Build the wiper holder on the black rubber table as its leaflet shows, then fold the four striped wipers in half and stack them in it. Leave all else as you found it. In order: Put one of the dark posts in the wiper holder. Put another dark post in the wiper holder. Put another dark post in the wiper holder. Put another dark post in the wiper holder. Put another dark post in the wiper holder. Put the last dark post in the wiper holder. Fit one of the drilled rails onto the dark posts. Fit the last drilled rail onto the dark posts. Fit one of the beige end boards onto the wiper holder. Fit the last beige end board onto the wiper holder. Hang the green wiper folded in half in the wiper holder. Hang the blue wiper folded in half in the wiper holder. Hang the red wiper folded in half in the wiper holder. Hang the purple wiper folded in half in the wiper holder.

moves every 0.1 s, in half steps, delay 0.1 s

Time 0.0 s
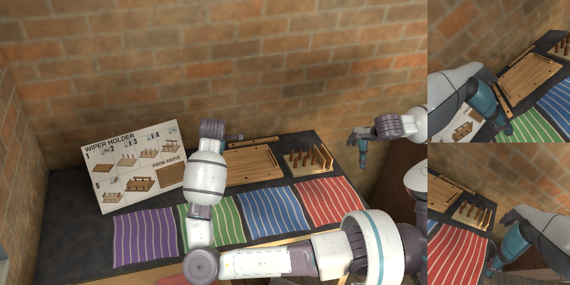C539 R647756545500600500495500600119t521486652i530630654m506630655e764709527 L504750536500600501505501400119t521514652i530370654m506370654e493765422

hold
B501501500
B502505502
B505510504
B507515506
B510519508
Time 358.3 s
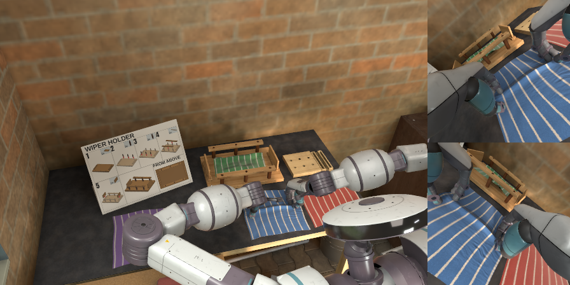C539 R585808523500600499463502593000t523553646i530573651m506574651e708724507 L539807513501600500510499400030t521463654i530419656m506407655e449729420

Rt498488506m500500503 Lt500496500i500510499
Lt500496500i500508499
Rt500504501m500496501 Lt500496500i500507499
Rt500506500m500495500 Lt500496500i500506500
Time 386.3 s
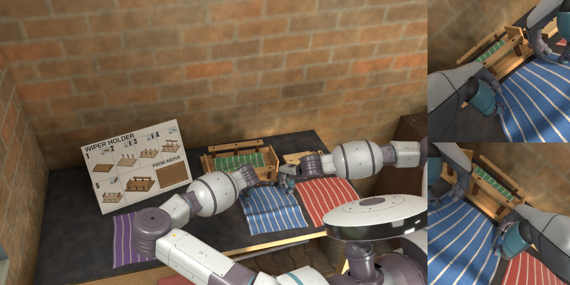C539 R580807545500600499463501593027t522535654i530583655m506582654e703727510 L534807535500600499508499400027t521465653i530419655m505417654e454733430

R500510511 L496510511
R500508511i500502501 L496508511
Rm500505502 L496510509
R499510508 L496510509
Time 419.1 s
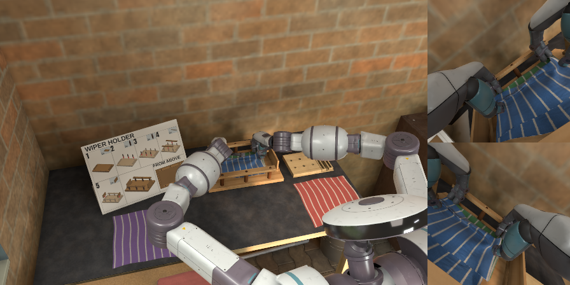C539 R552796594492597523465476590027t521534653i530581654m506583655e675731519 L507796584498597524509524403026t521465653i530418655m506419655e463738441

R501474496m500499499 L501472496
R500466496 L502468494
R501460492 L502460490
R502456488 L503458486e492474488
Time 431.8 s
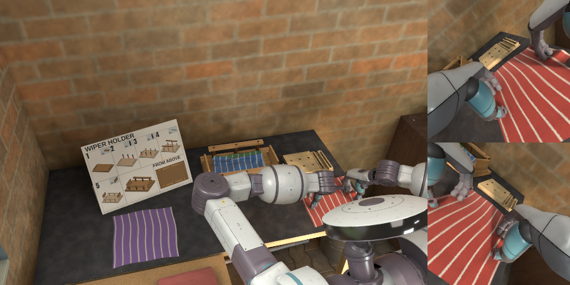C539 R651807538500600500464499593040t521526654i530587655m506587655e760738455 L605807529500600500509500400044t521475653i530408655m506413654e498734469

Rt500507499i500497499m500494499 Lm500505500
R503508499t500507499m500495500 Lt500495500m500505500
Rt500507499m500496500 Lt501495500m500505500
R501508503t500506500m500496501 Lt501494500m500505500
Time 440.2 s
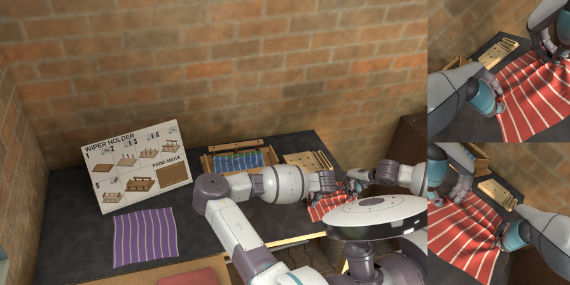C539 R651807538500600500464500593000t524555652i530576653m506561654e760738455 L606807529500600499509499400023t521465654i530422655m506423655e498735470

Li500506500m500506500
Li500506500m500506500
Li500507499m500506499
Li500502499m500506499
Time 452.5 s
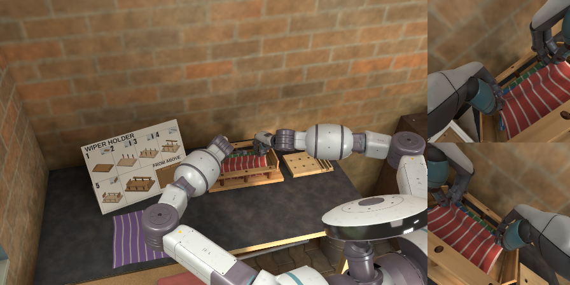C539 R554791585493598519465480591000t523559651i530577654m506556652e679730518 L508791578498598520509520402000t523456652i529436654m506440654e460738438

R493514536 L490516537
R493510531504500501500e489506502 L493514531504500501500
R493506525503500503500e489502502 L497506525
R496504518504500501500 L496504516504500501500
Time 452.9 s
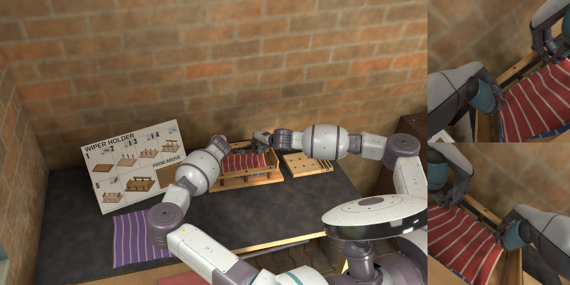C539 R552793592492597521465477591000t523559651i530577654m506556652e676733519 L507794585498597523509523403000t523456652i529436654m506440654e463741442

R499502508
L499502502
hold
R500500500
hold
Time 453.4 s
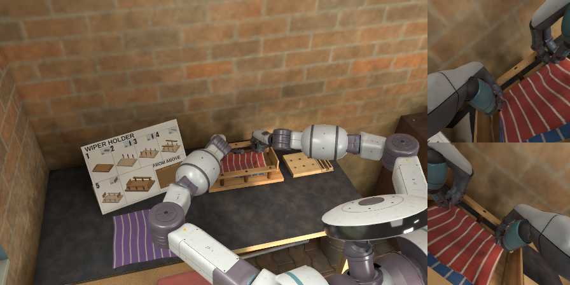C539 R552794594492597523465476591000t523559651i530577654m506556652e675733519 L506794587498597524508524403000t523456652i529436654m506440654e464742443

Rt501513494i499491497m500499499 Lt500487496i500508497m500503498
R500502500t500499499i500495499m500509501 Lt500495498i500499499m500494499
R500504500t499483502i500500501m499516503 L501502498t499504500i500488500m500484501
R499504502t499481502i500502501m499522504 L501504496t499508501i500485501m500483501
R499504502t498477503i500504501m500516502 L502506494t499510502i500485501m500485501
R499504502t499488501i500503500m500509500 L500504494t499506502i500493501m500493500
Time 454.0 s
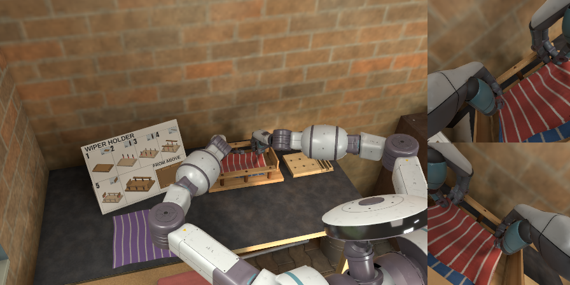C539 R552794594492597523465476591005t522548652i530577654m505570655e675733519 L506795586498597524508524403011t522458652i529427654m506427655e464742442

Rt499495500i500501500 L500502496t500502501m500498500
Li500501500
L501500498
R501498498 L501498496
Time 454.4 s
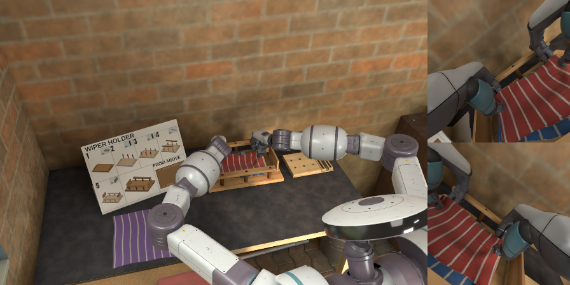C539 R551795594492597523465476591022t521536653i530579655m506579655e675734519 L507795585498597524509524403023t522464654i529420655m506420655e463742442

R501494498 L501494496
R501488498 L501488498
R501482498 L501482498e498486499
R501478498 L501478498e497484497
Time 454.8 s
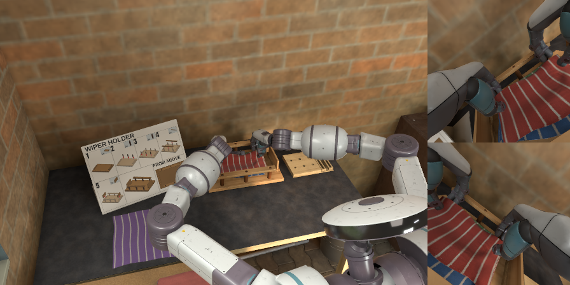C539 R552793594492597523465476591022t521537653i530579655m506579655e675733519 L507794585498597524509524403023t522464654i529421655m506421655e463741441

R501474496 L500474496e497484497
R501468496 L500470494e496484494
R501464492 L502464490e494482493
R502462488 L503460486e494480493
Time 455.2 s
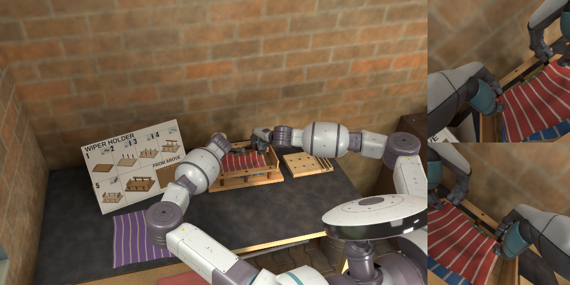C539 R552789594492597523465476591022t521537653i530579655m506579655e676731519 L507789584498597524508524403023t522464654i529421655m506421655e462738441

R504460484 L504458482e493478491
R503458480 L506458479
R505466474 L506466472
R507476471 L507472469
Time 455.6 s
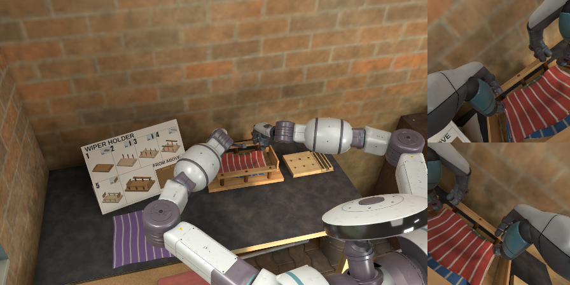C539 R552781591492597523465476590022t521537653i530579655m506579655e677727518 L508781581497597524508524403023t522464654i529421655m506421655e461734439

R507484477 L505482474
R502492488
hold
hold
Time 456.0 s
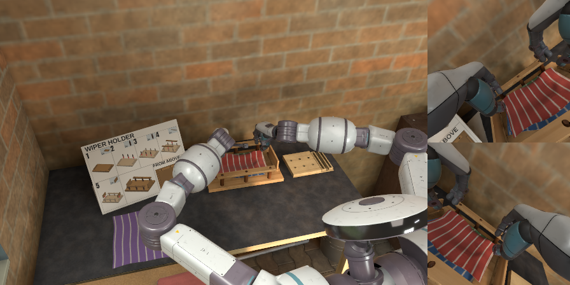C539 R554777586492597523465476590022t521537653i530579655m506579655e680725517 L509777576497597524508524403023t522464654i529421655m506421655e458733435

hold
R502498488t500498501i500502500m500502500 L500498487498500499500i500499500m500499500
R504496474498500499500t500494501i500506500m500506500e510492497 L502496473t500504500i500496500m500496500
R506496455494500498500t500491500i500509500m500509500e512486496 L504494455496500499500t500507500i500492500m500492500e483490477
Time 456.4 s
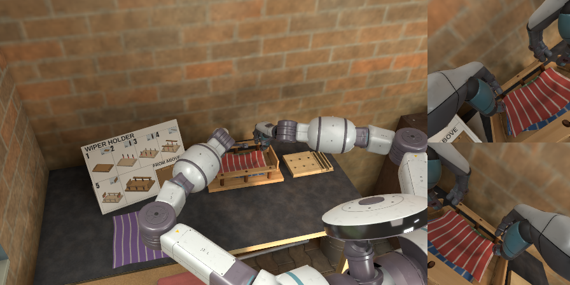C539 R553777586492597523465476591023t521536653i530580655m505579655e680725517 L509777576498597524508524403023t522464654i529421655m506421655e458733435

R507494441493500497500t501489500i500511500m500511500e517486496 L505496442492500499500t500510500i500490500m500490500e480484469
R508494428493500497500t501490500i500510500m500510500e517486494 L503492429490500498500t500511500i500489500m500489500e473486458
R507496419491500496500e515488495 L502498420490500498500e471490453
R496496419491500496500e505488498 L492496418492500499500
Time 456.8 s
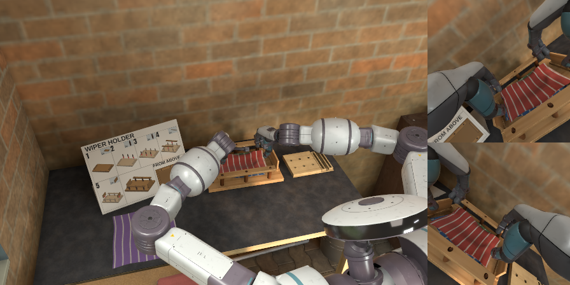C539 R555776574493598519465480591046t521525653i530591655m505591655e683723516 L510776564498598520509520402042t521473654i530410655m506410655e454731429

R483498419491500496500e491488501 L481500420492500499500
R469504422491500496500e474490505 L467504423490500498500
R458502424493500497500e463488507 L459502427
R455508426493500497500e452496510 L455508426492500499500
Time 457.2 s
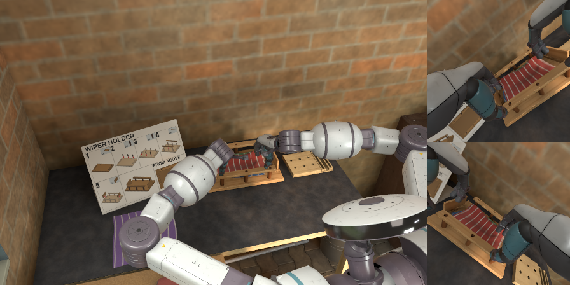C539 R553775558494599514464485592052t522522654i530594655m505594655e682720516 L507775548499599515509515402051t521477654i530406655m506406655e447729417

R453504427494500498500e450494509 L455504427492500499500
R455504427494500498500e446490507 L454502429492500499500
R455508426495500496500e446490507 L455506427493500497500
R449506430494500498500e438492507 L451506432494500498500
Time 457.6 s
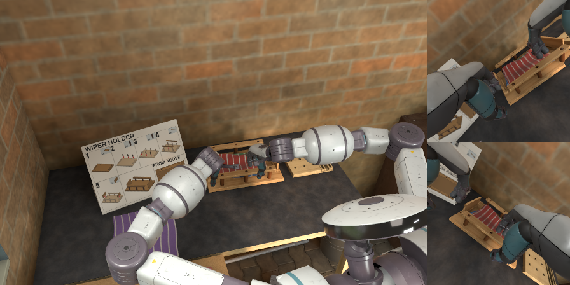C539 R544777543496599510465490593052t522522654i530594655m505594655e672719518 L498777533499599510509510401051t521477654i530406655m506406655e441730402

R444508434494500498500e431498506 L445508437494500500500
R437508446e426496504 L437508446
R430510452496500499500e422498503 L430510452496500499500
R426512457e416502501 L424514457496500499500
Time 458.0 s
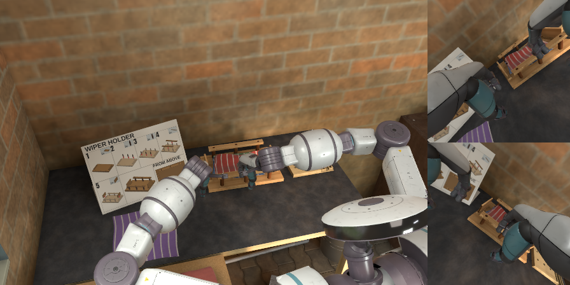C539 R533778529497600507464493593052t522522654i530594655m505594655e659718519 L487778520499600507509507401051t521478654i530406655m506406655e437731387

R423514460498500499500e415504498 L424514459
R423516460498498499500e414510496 L423516460
R423510460498500499500e415504492 L423510460498500499500
R424512459498500499500e412508489 L424512459496500499500
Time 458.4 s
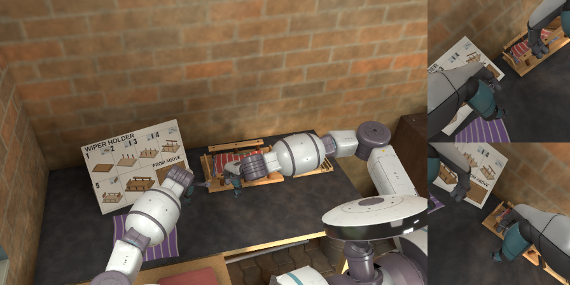C539 R517781521498600505464495593052t522522654i530594655m505594655e642719519 L471781511500600506509506401051t521478654i530406655m506406655e435733374

R424510459498500499500e416506485 L424510459
R423512460e415510483 L424514459497500501500
R423510460e418508480 L423512460497500501500
R424514459498500499500e417512477 L423516460
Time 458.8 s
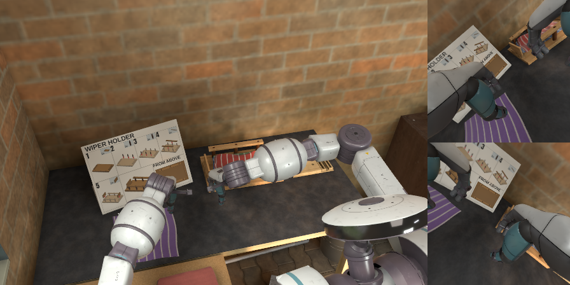C539 R502783513499600503464497593052t522522654i530594655m505594655e625720516 L456783503500600504509504400051t521477654i530406655m506406655e434734363

R423508460e420506474 L422510462498500499500
R423518460e421510472 L426518459496500499500e505504459
R422516462e424516469 L424514463
R423520467497500501500e426542470 L423520465
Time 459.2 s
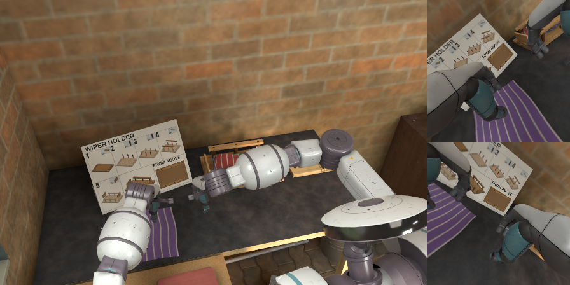C539 R486786504499600502464498593052t522522654i530594655m505594655e608722511 L440786495500600502508502400051t521478654i530406655m506406655e435736354

R424528469e428556469 L423528467497500501500
R423530473 L421530472
R423530471500500500500 L422530475498500499500
R427534473 L429534473498500499500
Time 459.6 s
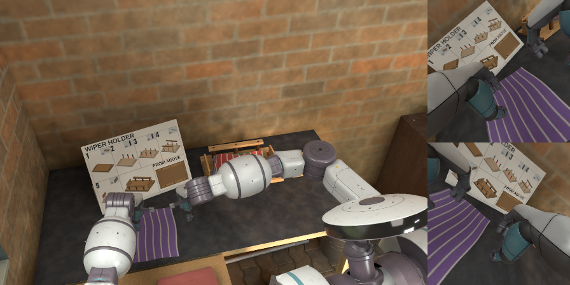C539 R471791498500600500464500593052t522522654i530594655m505594655e593730504 L425791488500600501509501400051t521478654i530406655m506406655e435736348

R433538475 L434536475
R449546481e454542468 L449544481
R466550487e472556479 L466550487
R481546493e485550488 L481544493
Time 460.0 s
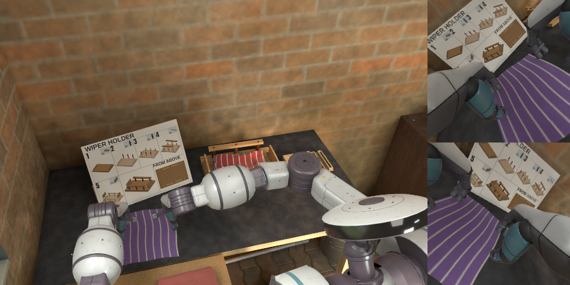C539 R457798492500600500465500593052t522522654i530594655m505594655e580737496 L411798483501600501509501400051t521478654i530406655m506406655e436737347

R490532498 L491532496
R496516499 L494516498
R499506497 L499506497
hold
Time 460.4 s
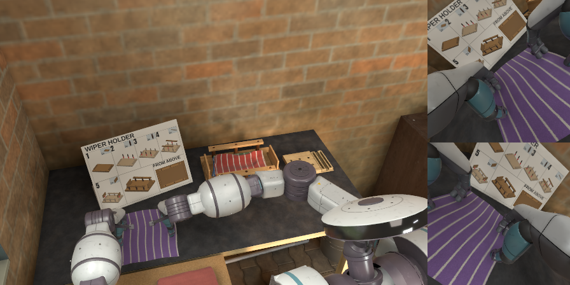C539 R455805492500600500465500594052t522522654i530594655m505594655e578744494 L409805482500600501509501400051t521478654i530406655m506406655e436739347

hold
hold
R500502500 L500502500
R500504500 L500504500
R500506500 L500506500
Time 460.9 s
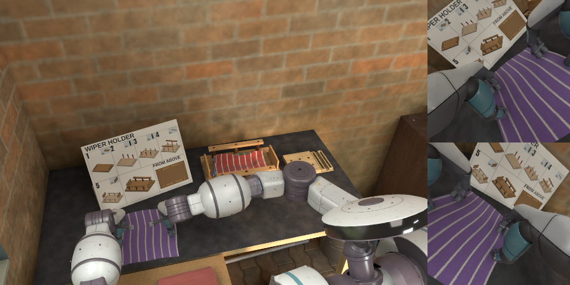C539 R455806492500600500464499593052t522522654i530594655m505594655e578744494 L409806482500600501509501400051t521478654i530406655m506406655e436739347

R500506500 L500508500
R500506500 L500508500
R500506500 L500508500
R500506500 L500508500
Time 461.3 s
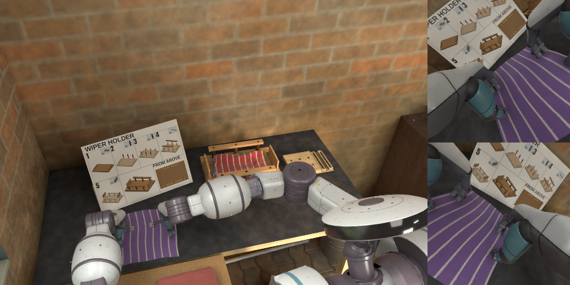C539 R455807491500600500464499593052t522522654i530594655m505594655e578745494 L409807482500600501509501400051t521478654i530406655m506406655e436739347

R500508500 L500508500498500499500t500501499m500499500
R499508502
R499510502 L500506500i501499500
Lm500499500
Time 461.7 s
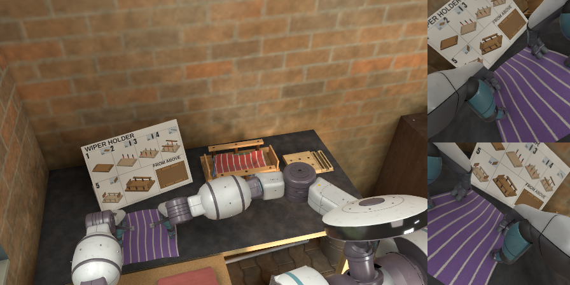C539 R455807491499600500464500593052t522522653i530594655m505594655e578745494 L409807482500600501509501400052t521478653i529406655m506406654e436740347

R499508502 L500508500
Rm501500500
hold
hold
Rt500500499
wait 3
R499508502498500499500m499500500 L499508502500500500500
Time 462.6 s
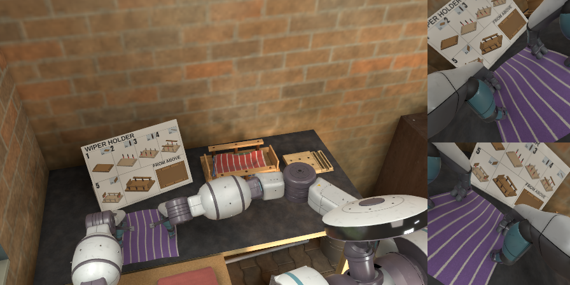C539 R455807491499600500464499593052t521521653i530594654m506594654e578746494 L409807482500600501509501400053t521479653i530406654m506406654e436740347

Rt499500501i499500500 L499510502
hold
Rt499501501 L500508500
Lt500499501
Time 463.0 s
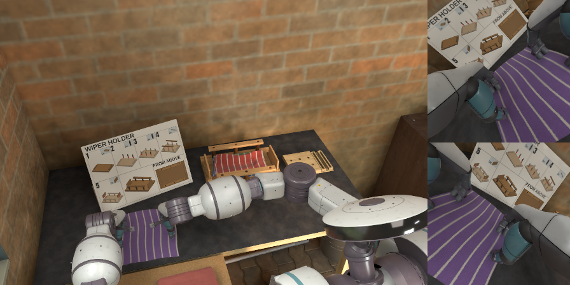C539 R455807491499600500464500593052t521522653i529594654m506594654e578746494 L409807482500600501509501400053t521479653i530406654m506406654e436740347

hold
Rm500501500 L500510500
Ri501500500 L499510502i500499500
hold
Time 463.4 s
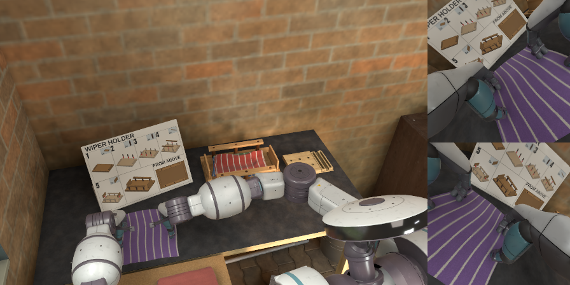C539 R455807491499600500464500593052t521522654i529594654m505594654e578746494 L409807482500600501509501400052t521478653i530406655m506405654e436740347

Rt500499500
Lm500500501
Ri500499501m501500501 Li499499501
Rt500504499i500497500m500497500 Lt500496499i500503500m500503500
Rt500505500i500495500m500495500 Lt500494500i500505500m500505500
Ri500494500m500495500 Li500506500m500506500
Rt500504500m500495500 Lt500499500
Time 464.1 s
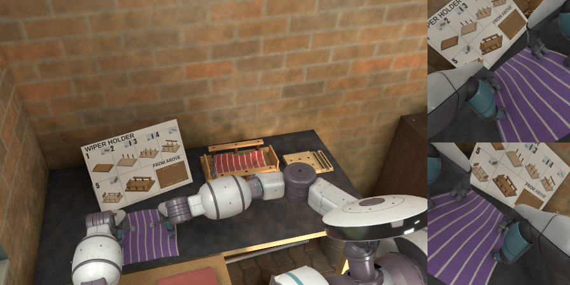C539 R455807492499600500465500594049t521524653i530593655m506593655e578746494 L409807482500600501509501400050t521478654i530407655m506408655e436740347

Rt500505500i500494500m500495500 Li500506500m500506500
Rt500505500i500498500m500495500 L498508499i500501500m500506500
Rt500505500m500495500 Lm500506500
Rt500506500m500495500 L499510497m500506500
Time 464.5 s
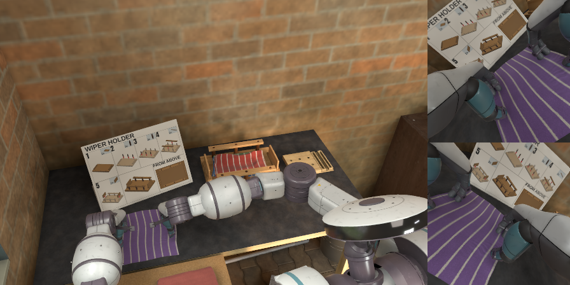C539 R455807492499600500465500593043t521526654i530591655m506587655e578746494 L409807482500600501509501400045t521477653i530409655m506415655e436740347

Rt500506499i500499499m500494499 Lm500506500
Rt500507499 Lm500506500
Rt500507499m500494499 Lm500506499
R499508502t500502500m500495500 Lt501498500i500503499m500502499
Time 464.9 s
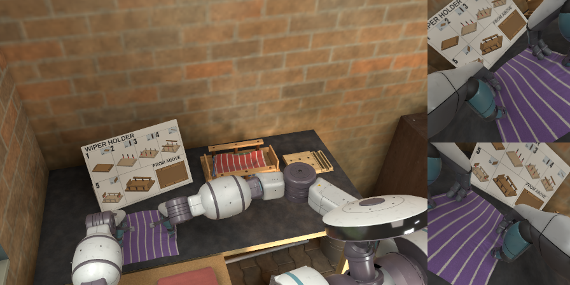C539 R455807491499600500464500593038t521528654i530590654m506583654e578746494 L409807482500600502509502400043t521477653i530408655m506420655e436740346

Rm500495500 L498510499t501491499i500507499m500504498
Rt500502500m500499500 Lt501485498i500511498m500504498
Rt501510498i500496500m500498499 Lt502480496i500514497m500506498
Rt501517497i500491499m500496498 Lt501484497i500513498m500505499
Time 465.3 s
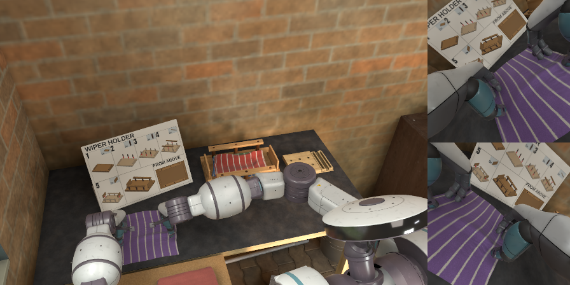C539 R455807491500600500464500593038t521527654i530590654m506581655e578746494 L409807482500600502509501400029t522468652i530412654m506425653e436740347

Rt502521495i500489498m500494498 Lt501489498i500512498m500505499
R499508502t501517496i500491498m500494498 L499508497t500494499m500504500
Rt501510497i500492498m500495499 L499510497t500495499i500509498m500505499
Ri500493499m500496500 Lt500496499i500509498m500504499
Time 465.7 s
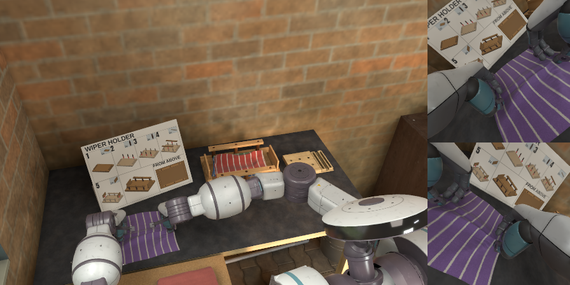C539 R455808492499600500465500593011t523547649i530582653m506576653e578746494 L409807483500600502509502400008t523454650i530421653m506431652e436740347

R500500500500500500500t500503500i500493499m500496500 L498500499500500500500t499509503i500495501m500498502
Rt500503500 L498500499t499507504m500500503
Ri500496499m500496499 Lt499506504
Rt500504499i500496499m500496499 Lt499500502i500497501m500503501
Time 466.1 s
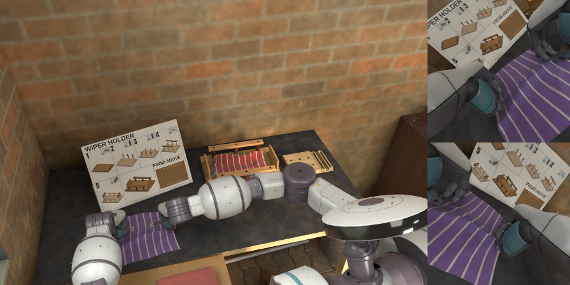C539 R454808492499600500464500593002t523551649i530575652m506572653e578746494 L409807482500600502509502400013t522458652i530418654m506432654e436740346

Rt500504499m500496499 Lt499497501i500498501m500505500
Rt500504499i500497500m500496500 Lt499495500m500506499
Rt500504499 Lt500495500m500506500
Rt500505499i500497500m500496499 Lt500494500
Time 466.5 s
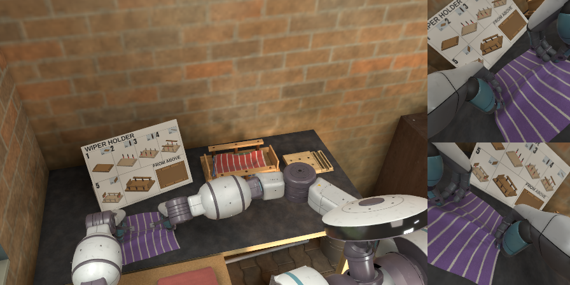C539 R455807492499600500464500593000t523552649i530572652m506570653e578746494 L409807482500600502509502400010t522456654i530415655m506437654e436740347

Rt500505499m500496499 Lt500494499
Rt500505499i500496499m500495499 Lt500493499
Lt500492499
R498502499t500506498i500496499m500495498
